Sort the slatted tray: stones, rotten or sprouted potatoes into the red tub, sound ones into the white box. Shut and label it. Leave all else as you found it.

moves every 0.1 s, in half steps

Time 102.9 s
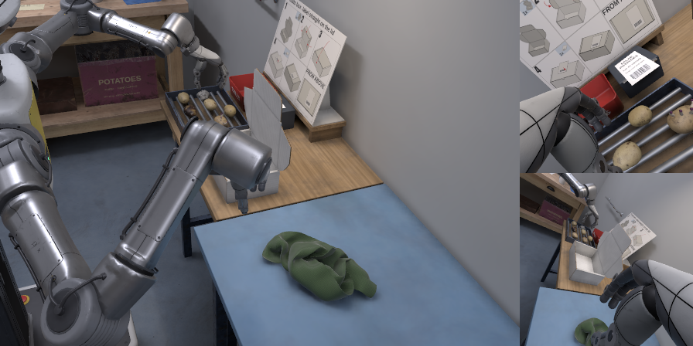C537 R500664446502599514515486598043t514521634i525581636m506581635r489581631e439666372 L466706641498600499407498463061t512488634i525411635m506411635r489410631e356653656

hold
hold
hold
L498526500
L498550500
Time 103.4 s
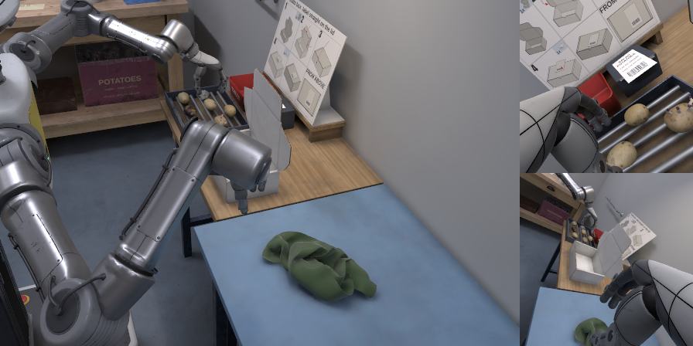C537 R500664445502599514515486598043t514521634i525581636m506581635r489581631e439666372 L466711640499600500407499463061t512488634i525411635m506411635r489410631e356655656

L498556500
L498548500
L496542500
L496536500
L498520500
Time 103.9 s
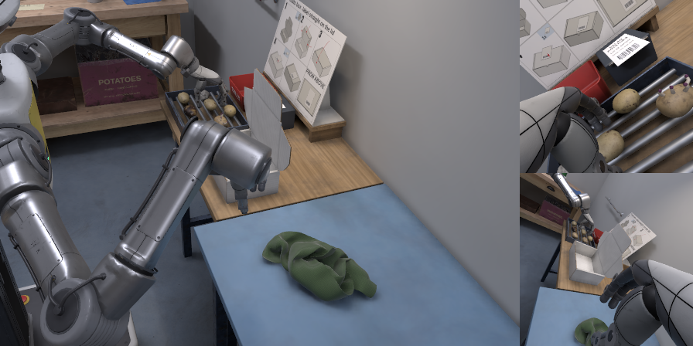C537 R500664445502599514515486598043t514521634i525581636m506581635r489581631e439666372 L466723641500600500407499463061t512488634i525411635m506411635r489410631e356662656

hold
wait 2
Lt501496500i500504500m500503500r500503500
Lt501495500i500505500m500505500r500505500
Lt501495500i500505500m500505500r500505500
Lt501496500i500505500m500505500r500505500
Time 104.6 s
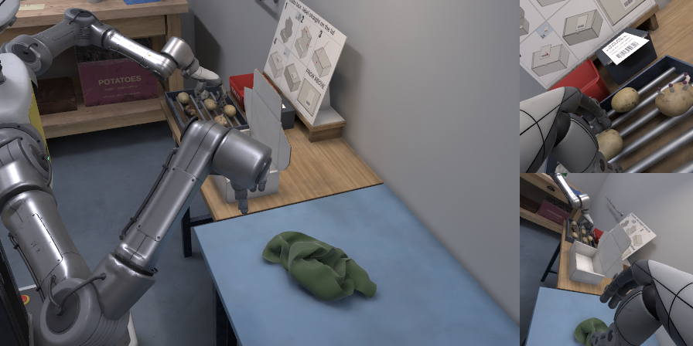C537 R500664445502599514515486598043t514521634i525581636m506581635r489581631e439666372 L466723641500600500407500463052t513483634i525415635m506415635r489414631e356663655

Lt501496500i500505500m500505500r500505500
Li500505500m500505500r500505500
Lt501497500i500505500m500505500r500505500
Lt501497500i500504500m500505500r500505500
Lt501497500i500504500m501500500r500505500
